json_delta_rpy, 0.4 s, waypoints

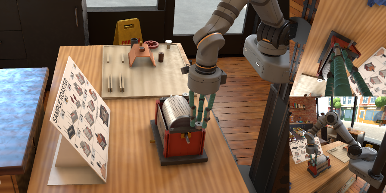R 445 350 168, -1 0 -100, 31 95 -1, 29. Base. Camera 741 1271 877, -10 -83 -54, -99 11 2

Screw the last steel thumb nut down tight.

{"arm": {"position": {"x": -0.8, "y": 0.2, "z": -3.0}, "rotation": {"roll": -0.1, "pitch": 0.0, "yaw": 10.5}}, "base": {"forward": 0.0, "left": -0.1, "turn_left": 0.0}}
